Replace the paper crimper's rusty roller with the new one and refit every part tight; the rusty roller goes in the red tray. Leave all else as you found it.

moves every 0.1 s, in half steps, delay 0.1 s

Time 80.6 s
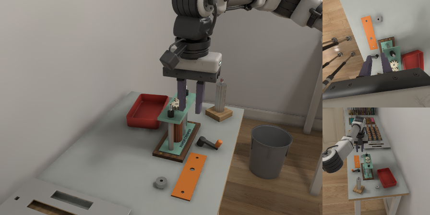C530 R515577383500600501407500536026e581527442

R501492618
R501514618
R501534603500502500500
R499546582
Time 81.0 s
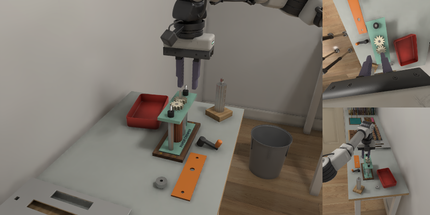C530 R515576408501600501407500536026e592529451

R500548546
R500542517500500500474
R500526503
R500510500
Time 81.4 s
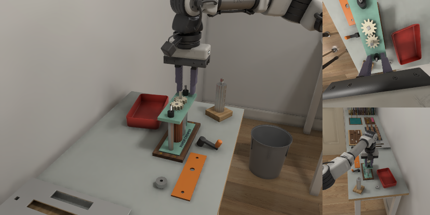C530 R515585416501600500407501537026e596534455

hold
hold
hold
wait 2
R500484500
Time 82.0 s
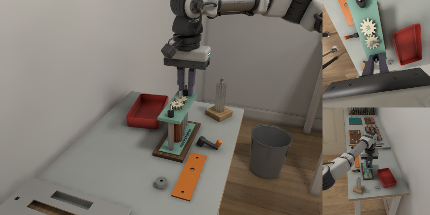C530 R515586416501600500407500537015e596535456

R500466500
R501456498
R500458503
R493472527
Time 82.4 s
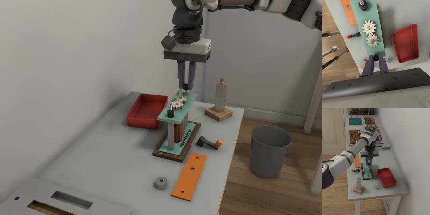C530 R515579416500600500407500537015e596531454

R485494553
R481534572
R479572578
R483600566
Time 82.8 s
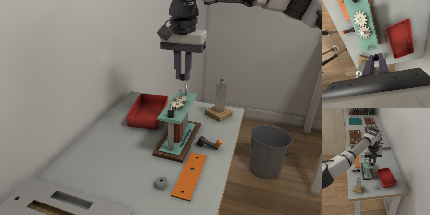C530 R512579426501600500407501537015e597533455

R487614547
R492612526
R495602514
R499578504
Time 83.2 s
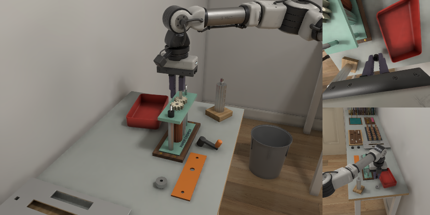C530 R509602436501600500407501537015e597545459

R502550501502498501511
R500524500
R500508500500500500500
hold
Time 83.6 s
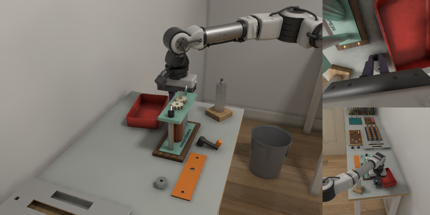C530 R509614437500600501407500536022e597550460

R500498500
hold
hold
hold
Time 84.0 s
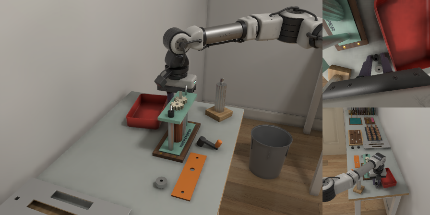C530 R509614437501600501407500536026e597550460

R500480500
R500456500
R501438498
R500428497
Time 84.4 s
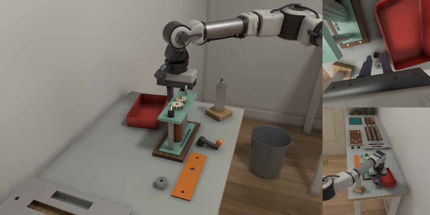C530 R509608437501600501407500536026e597548459

R498412489
R497398473
R496396451
R493406429
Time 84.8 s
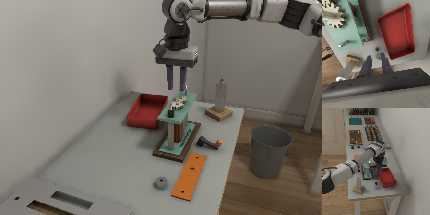C530 R509588433500600501407500536026e596539457

R490428410
R487446396
R486466388
R486484383
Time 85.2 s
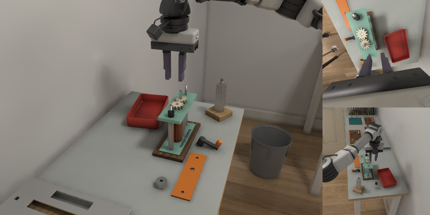C530 R507574413500600501407500536026e590530450

R487504386
R489520397
R492538431
R495550465
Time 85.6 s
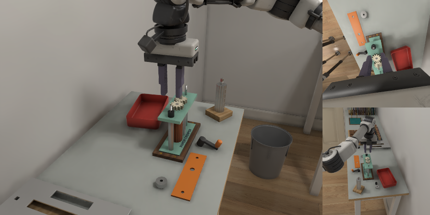C530 R504575391501600501407500536026e580528441

R499552487
R500544497499500502474
R500526500
R502510501500500500500
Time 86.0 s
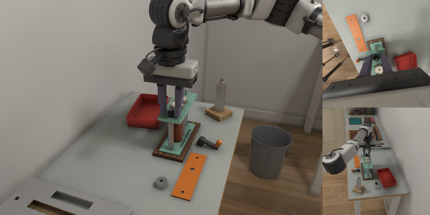C530 R504586388500600501407500536026e577533441

hold
hold
hold
hold
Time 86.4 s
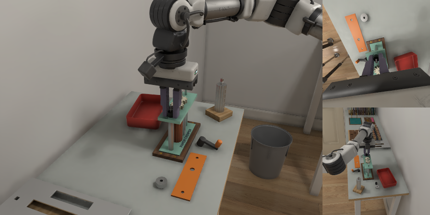C530 R504586388500600501407500536015e577533441

hold
R500482500
R500466500
R500456500
R501460496
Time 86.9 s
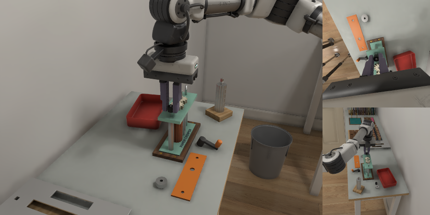C530 R504581388500600501407500536015e578532441

R493472475
R487494452
R482536431
R481574426
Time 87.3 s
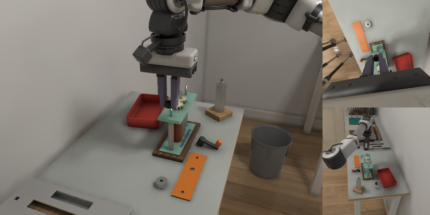C530 R502579379500600501407500536015e573530435

R484602440
R488612458
R494612474
R496600485
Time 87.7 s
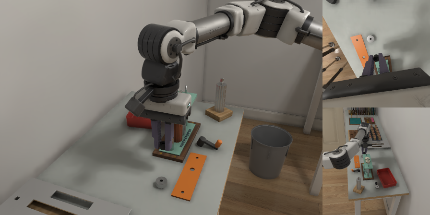C530 R499599370500600501407500536015e567537431

R499576494
R500550500500500500511
R500524500
hold
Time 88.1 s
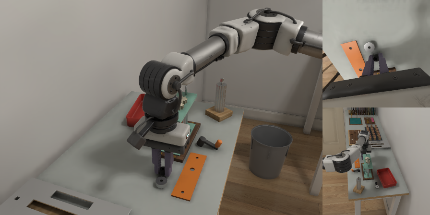C530 R499613369500600501407500536015e565546431

hold
hold
hold
R500478500
R500454503500500500520
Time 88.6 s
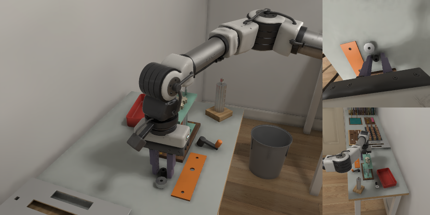C530 R499614369500600501407500536026e564546430

R501424508
R506404516500498500500
R512394532500494500500
R516398550500490500500
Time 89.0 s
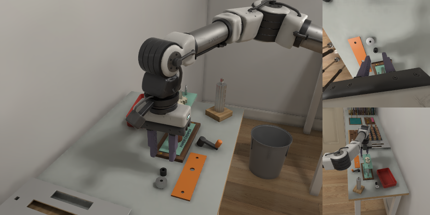C530 R499599370500600501407500536041e567539431

R521414571500486500500
R527434587500482500500
R532458601500480500500
R534480604500480500500
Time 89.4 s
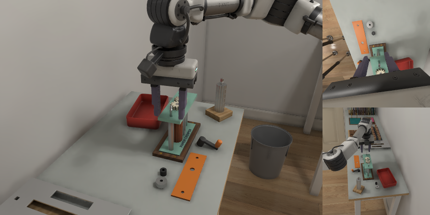C530 R504581384500600501404499526046e576531439

R531506595501482498500
R525526576501484498500
R513538544
R506538516
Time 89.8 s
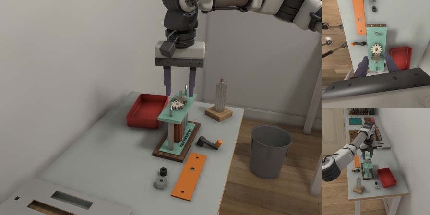C530 R510581404500600501401500513046e588533450

R500526503
hold
hold
R498498499500500500460
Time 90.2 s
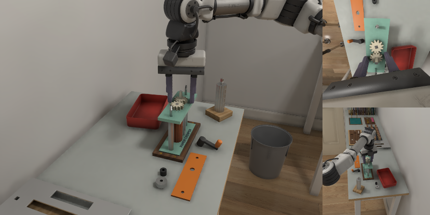C530 R511586406500600501401500512046e589535451

R498500499500500500460
R500500500500500500460
hold
R500500500500500500460
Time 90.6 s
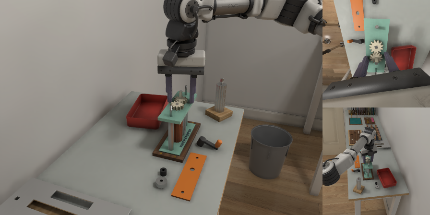C530 R511586406500600501401500512040e589535451

hold
hold
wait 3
R500482500
R500466500
